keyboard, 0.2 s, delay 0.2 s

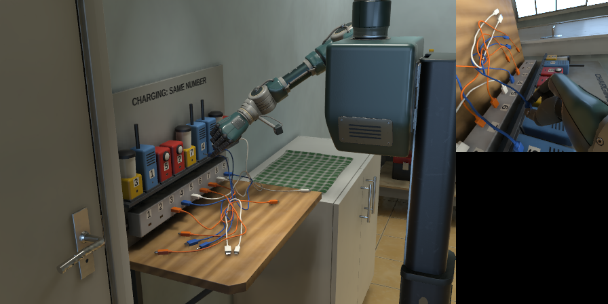R -54 444 1446, -65 73 21, -34 -4 -94, 0, tips 14 36 125, 16 57 126, 7 45 63, -10 43 56, -22 42 51. Base. Camera 625, -1 29 96, 100 3 0

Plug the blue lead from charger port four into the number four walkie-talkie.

> a1 e1
